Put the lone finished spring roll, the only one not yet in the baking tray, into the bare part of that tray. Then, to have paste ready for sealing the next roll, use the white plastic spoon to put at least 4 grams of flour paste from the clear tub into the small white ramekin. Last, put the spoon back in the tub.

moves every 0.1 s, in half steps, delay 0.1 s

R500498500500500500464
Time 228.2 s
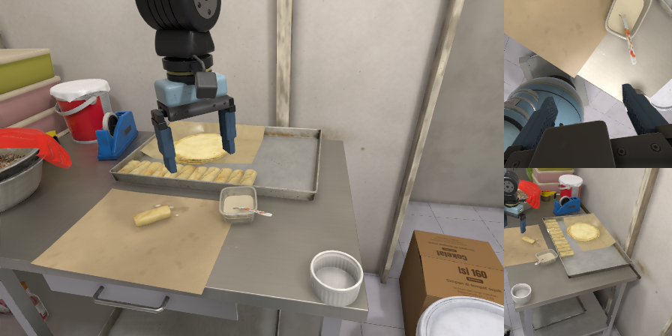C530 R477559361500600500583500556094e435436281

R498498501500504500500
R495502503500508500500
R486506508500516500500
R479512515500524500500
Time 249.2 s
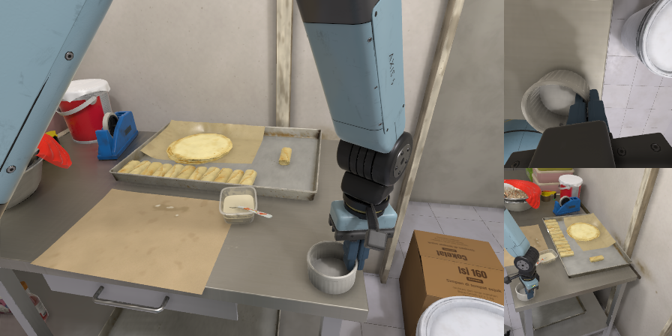C530 R543609350500600500600500504007e494461306

R484472563
R480482582
R477492593
R476496596
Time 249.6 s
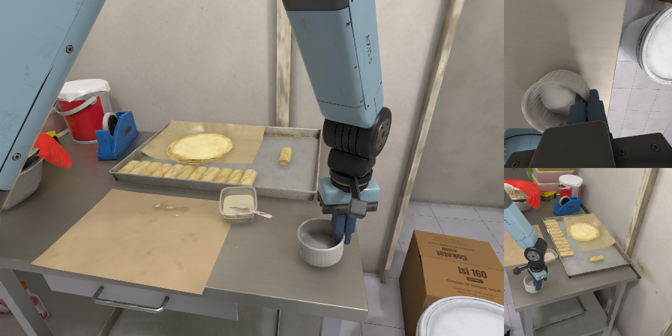C530 R539606366500600500600500504007e491462312

R473498595
R467498592
R458496589
R450496584
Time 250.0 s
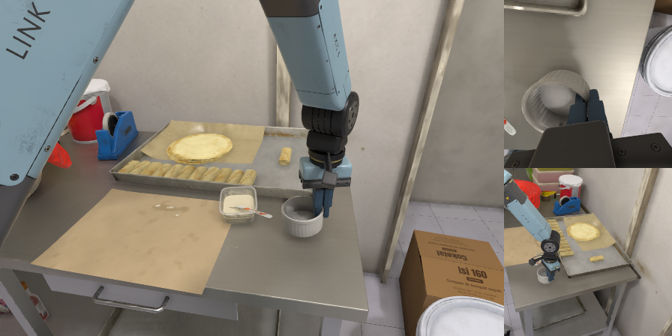C530 R531606386500600500600500504007e488466324

R451502574
R460514557
R472522535
R488524514
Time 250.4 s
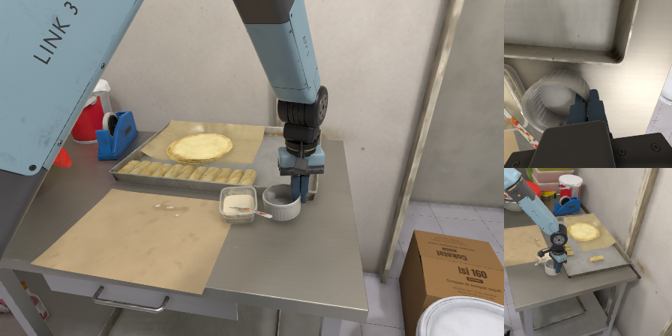C530 R523609398500600500600500504007e485469332

R497518502
hold
hold
hold
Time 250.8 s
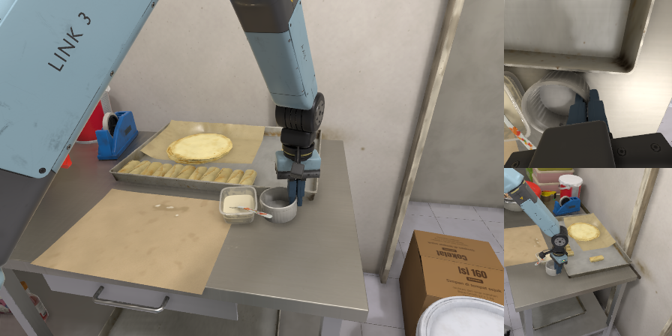C530 R522611399499600500600501504007e486470333

R502502499501500497527
hold
hold
hold
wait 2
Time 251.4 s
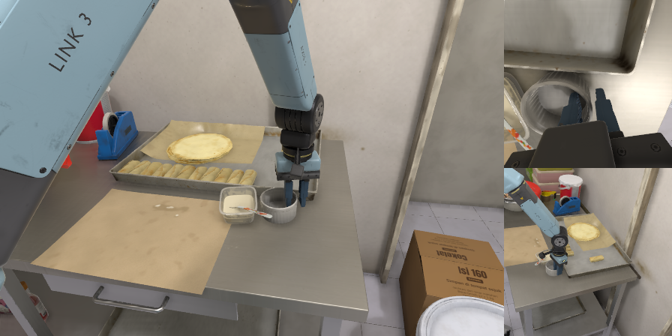C530 R522612399500600500600500504032e486470333

hold
hold
R500490500
R500478500
R499454498
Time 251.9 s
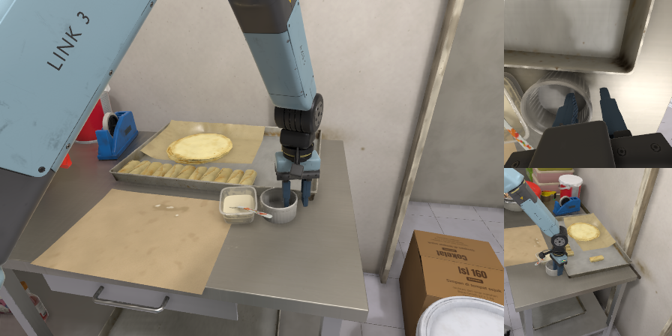C530 R522610399500600500600500504034e485469333

R498430497498498501500e485468467
R485422495495490499500e474464469
R468436489488480496500
R452454487484470493500
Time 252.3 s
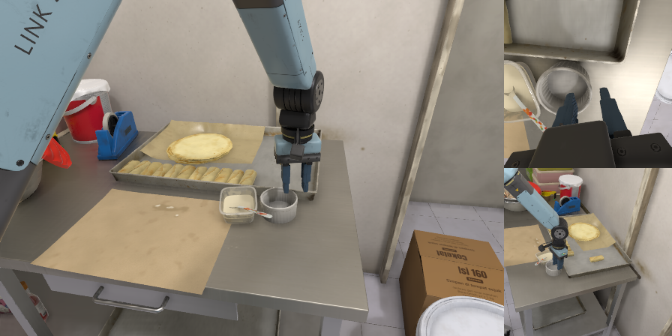C530 R522599398501600499600500507034e482464328

R452470482482468494500
R449480482480466494500
R449482482480466494500
R447484483481466492500
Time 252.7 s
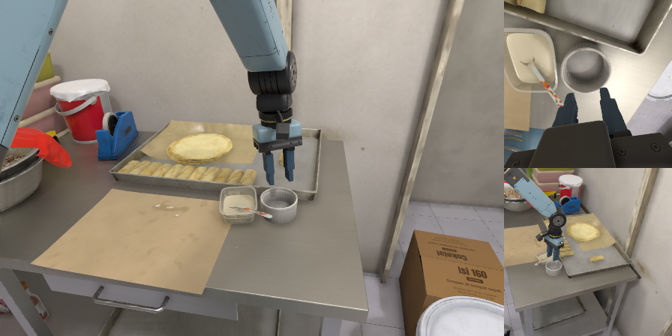C530 R510591394508599486595497532034e471458327

R450482483481466492500
R450482483482468494500
R456484485482470494500
R464486487485474495500
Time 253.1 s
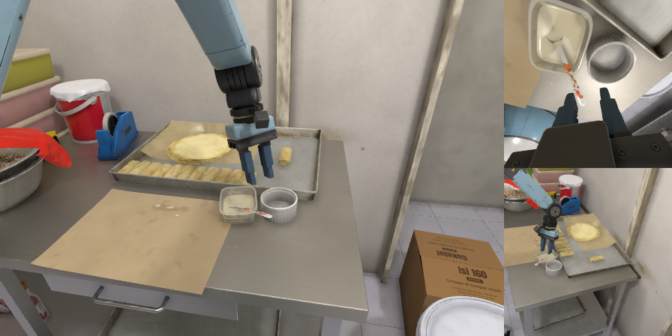C530 R499588391518596476584498554034e463456328

R474488492491482496500
R486492497495492499500
hold
R499498498
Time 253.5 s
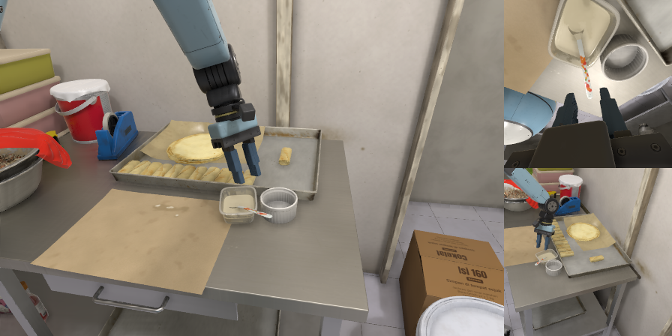C530 R495587390523593473577500563034e460455328

R501498497500500500500
hold
hold
R504504495
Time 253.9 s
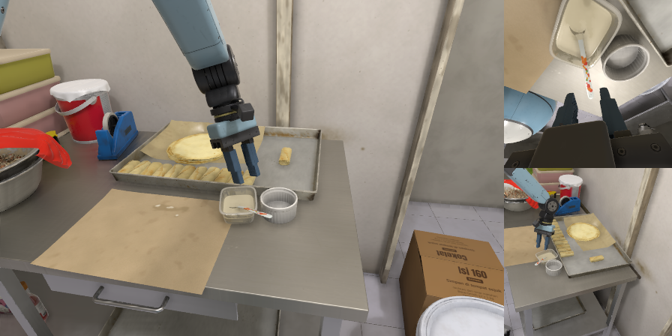C530 R495587389523593472577500563034e460455328

R507514489
R515530479500502500500
R521540473
R524548469500502500500
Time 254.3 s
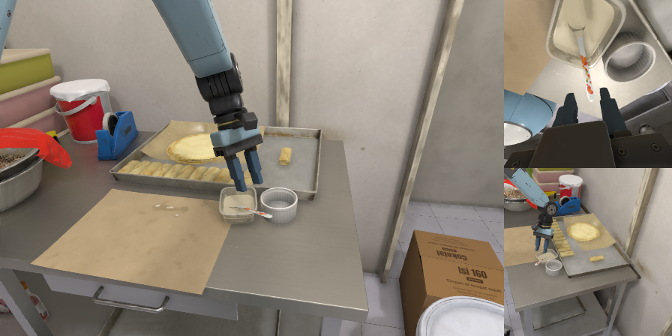C530 R497593386523593472578500563034e462457329

R522548470500502500500e526516512
R517546478
R513538483
R507530489
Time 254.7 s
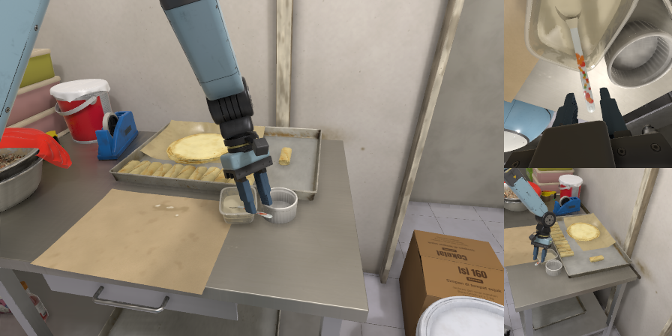C530 R501602381522593472578500562034e466459332

R507518491
R504508495
hold
hold
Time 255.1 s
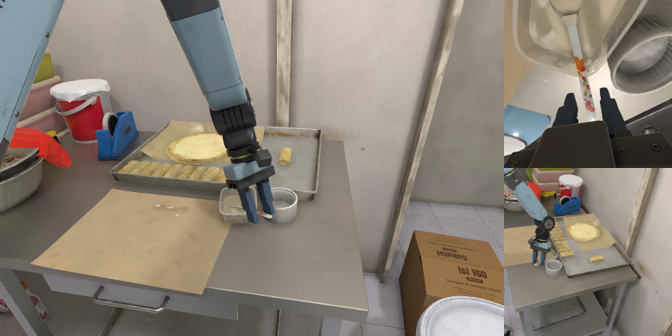C530 R502606380522593472578500562034e468461334

hold
R500498500500500500474
hold
hold
hold
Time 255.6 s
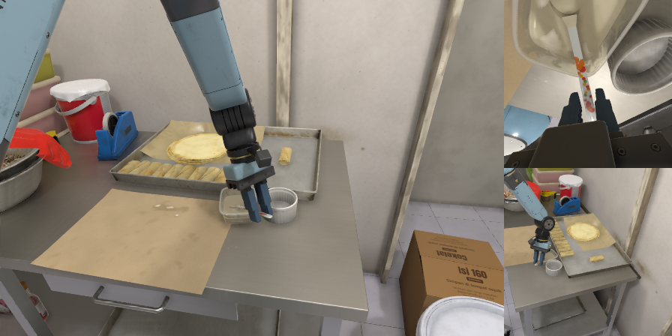C530 R502606380522593472578500562014e468461334

hold
hold
R502494499499500498500
R503490498499502494496
R504484495494502487500
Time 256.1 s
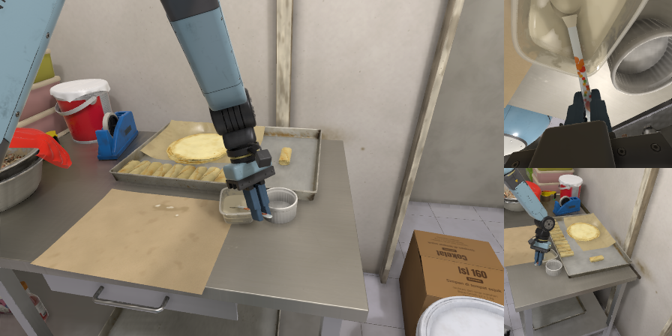C530 R502605380523593471579500562011e467461334

R505476492489502478500
R505470490485502472500
R510466485479502473500
R511468484479502480500
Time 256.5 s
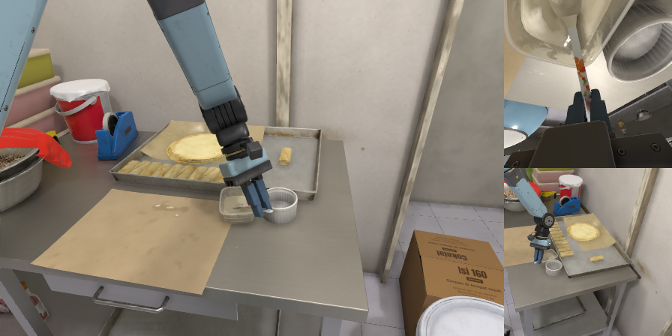C530 R503601378537586464579492561011e459461338

R509478488485500486500
R505488492491500493500
R502494496
hold
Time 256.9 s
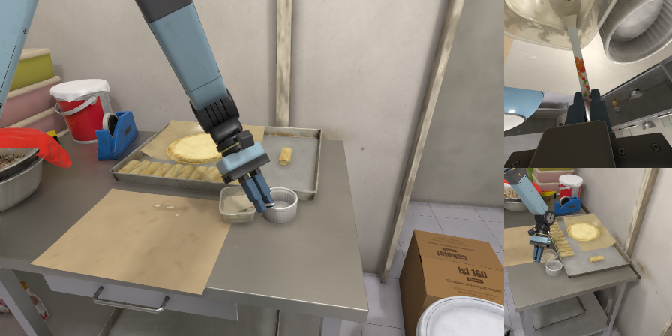C530 R505597376543578455579491561011e457461340

hold
hold
R496516505512500509500
R491532512526500517500
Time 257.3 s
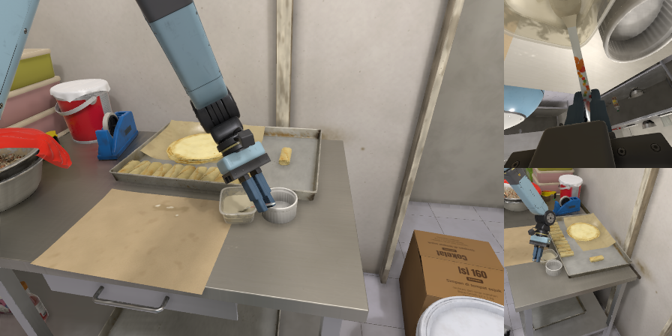C530 R505597376543579456579491561011e457461339

R490538518531500521500
R486532520532500523500
R493508511532500523500
R498482501534500522500
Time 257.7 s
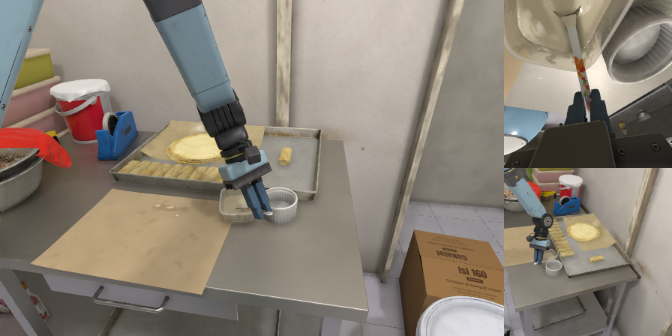C530 R502605380530592474580490559011e463459333

R503476493535500523500
R508484493534500522500
R520494490526500517500
R533500489517500513500
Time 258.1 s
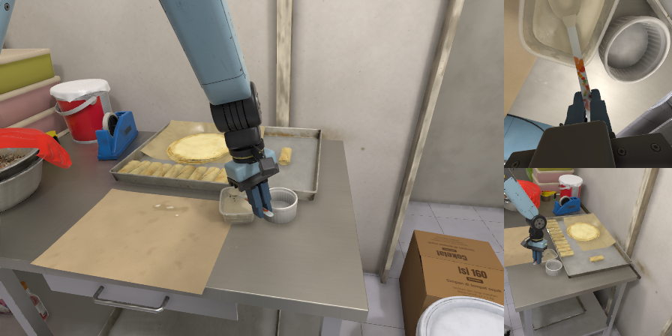C530 R503602379516599497582489557011e470454319

R557500487510500508500
R576498482e553512472
R585498479
R587496478499500498500
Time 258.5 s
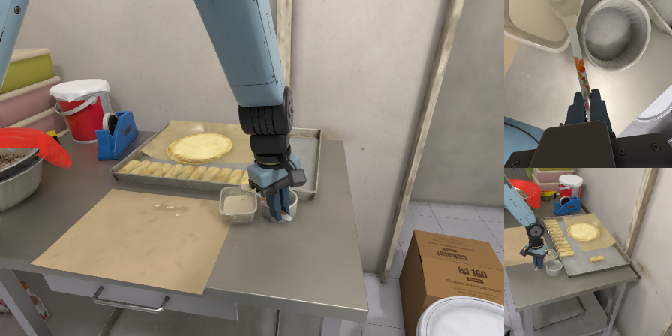C530 R516602376511599503582490556011e481456313

R573490482494500494500
R554482489487500489500
R526476496476500484500
R505470501470500481500
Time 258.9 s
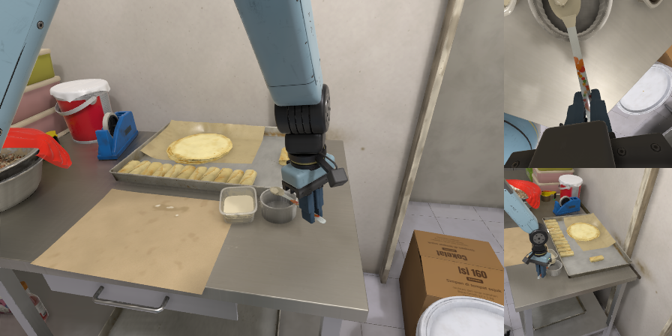C530 R530600373515599497582489557011e481457315

R495468508468500477500
R495470508467500476500
R493474511465500477500
R491474512465500477500
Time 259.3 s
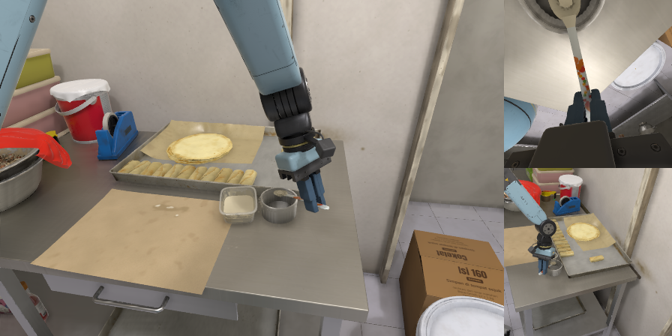C530 R529594374530592475580490559011e472458326

R489474516467500476500
R487474517467500476500e474528558
R486476520466500478500
R488476519469500479500
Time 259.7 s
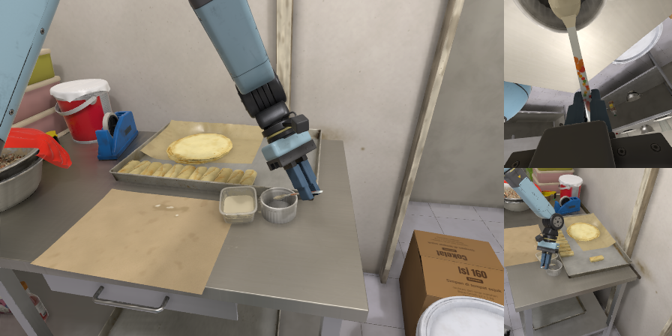C530 R527589377545577454578491562011e466463338

R489482513479500485500
R496488505
R501480497501500502500
R496472493509500507500
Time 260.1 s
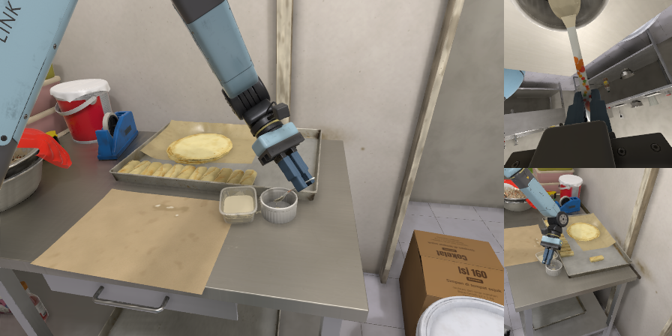C530 R525586380551567445578492563011e463466343

R462472488514500508500
R426482486515500510500
R407498488512500509500
R411520488510502508500
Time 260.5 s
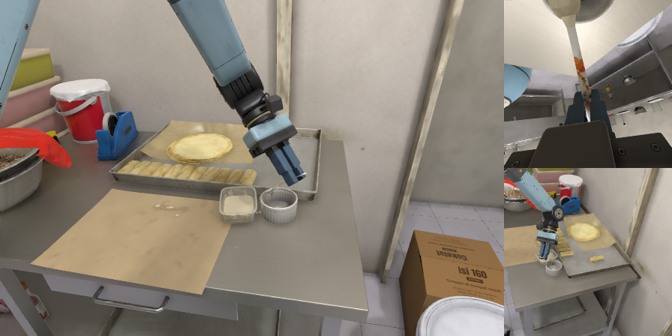C530 R515582377547574452578491562011e457457333

R439546492506500506500
R474564495503500505500e512522528
R496562498e521528532
R502544499503500501500
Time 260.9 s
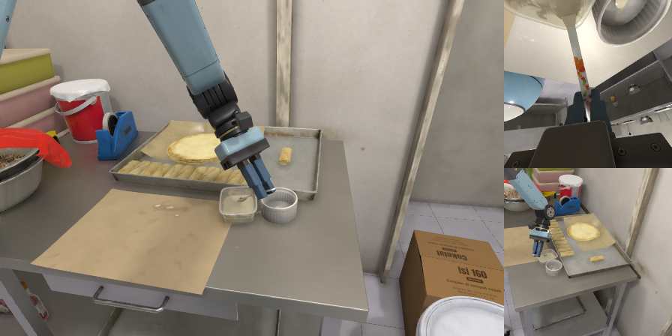C530 R505592376544578454578492562011e458460337

R500522500
hold
hold
R502498499
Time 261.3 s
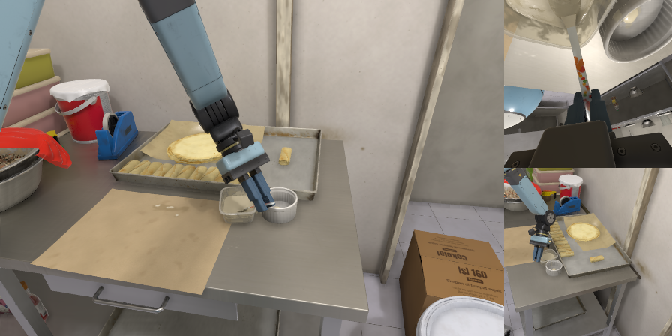C530 R505597376544578455578491562011e458462339

hold
hold
hold
hold
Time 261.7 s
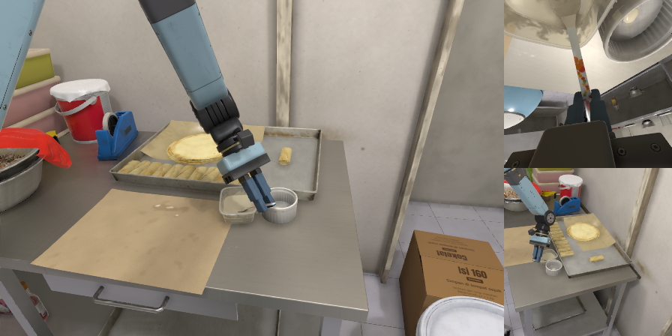C530 R505597376544578455578491562011e458462339

R496514505512500509500
R491532512527500518500
R489538516532500523500
R486532520532500523500
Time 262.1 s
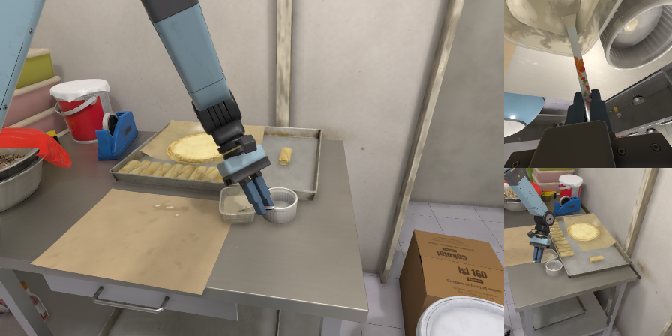C530 R504602378537586465579490560011e462461336

R493508511532500523500
R499482503534500522500
R503476493535500523500
R507484491532500523500
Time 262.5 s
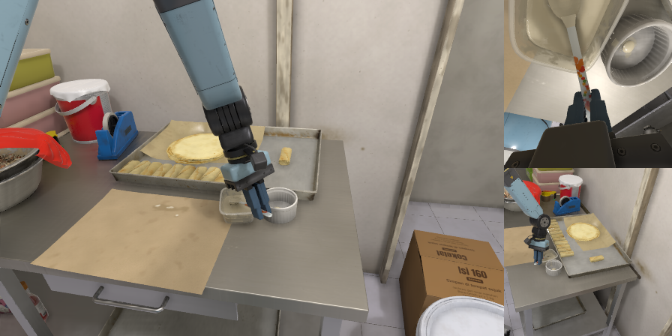C530 R502603380523596486581489558011e467455324

R520494490525500518500
R534500491517500513500
R557500487
R577498481504500502500
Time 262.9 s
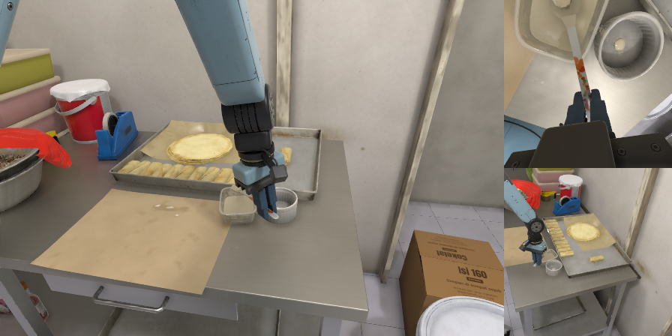C530 R507602378511599502582490556011e476454315

R585498479
R585496479e546514479
R571490483494500494500e527510491
R553482487487500489500e502506511
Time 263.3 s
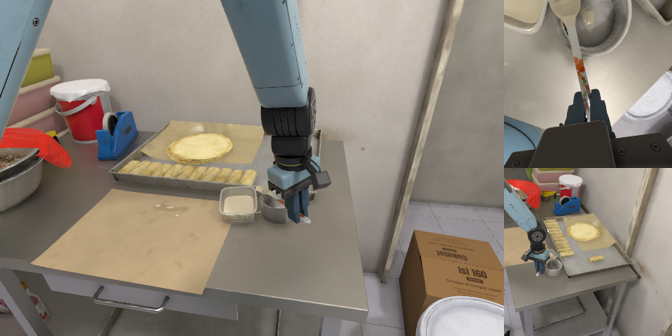C530 R525602374511599502582490556011e485457311

R527474495478500483500
R507470500471500480500
R495470508468500477500
R493472509465502477500
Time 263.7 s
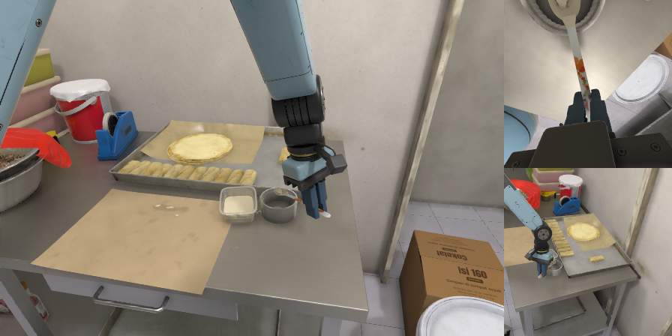C530 R530597373521597489581489558011e480457316

R493474511465500477500
R491474512465500477500
R489474516467500476500
R487474517467500476500
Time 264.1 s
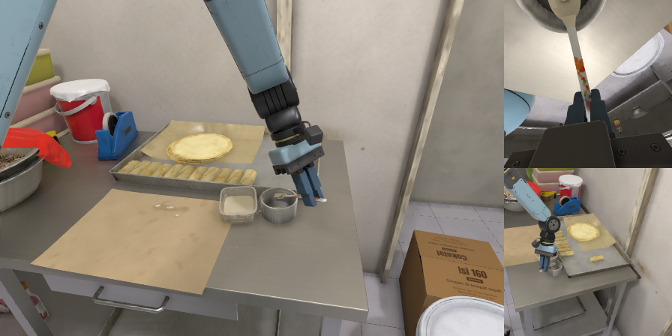C530 R528592375537585464579491560011e470460331

R486474520466500478500
R486476520469500479500
R491482512479500485500
R496488505
